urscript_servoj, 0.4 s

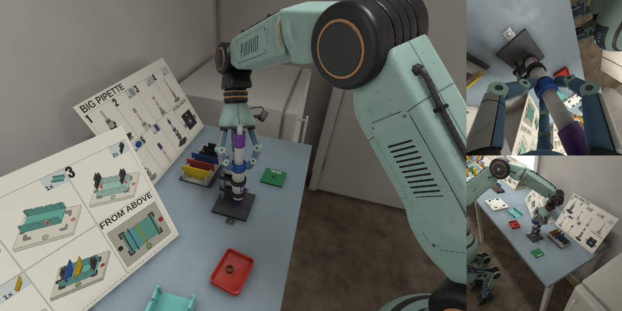R joints 42 31 76 19 90 -161, 377 -271 150, -17 43 -89, -35 81 46, 34, tips 0 -23 145, 23 14 146, -21 12 145. Torso joints 160. Camera 246 234 574, 22 -77 -61, -96 -28 1
servoj([0.7340, 0.5419, 1.3351, 0.3259, 1.5724, -2.8033])
rq_move(195)
set_thumb([0.000, -0.023, 0.145])
set_index([0.023, 0.014, 0.146])
set_middle([-0.021, 0.012, 0.145])
set_torso([0.160])

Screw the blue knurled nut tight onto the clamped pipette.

servoj([0.8477, 0.3988, 1.6115, 0.5823, 1.3134, -2.3465])
rq_move(222)
set_thumb([0.000, -0.005, 0.137])
set_index([-0.004, -0.002, 0.130])
set_middle([0.003, -0.001, 0.132])
